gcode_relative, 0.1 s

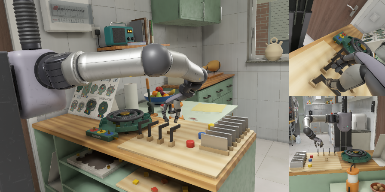R 410 -308 114, -25 -3 -97, -9 100 -1, 25, tips 13 20 105, 20 58 106, 5 59 106, -8 34 56. Base. Camera -287 -789 390, 74 65 -20, 65 -76 -8

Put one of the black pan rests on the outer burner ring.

G91 G1 X0.0 Y0.0 Z0.0 A0.0 B0.0 C0.0 S25.2
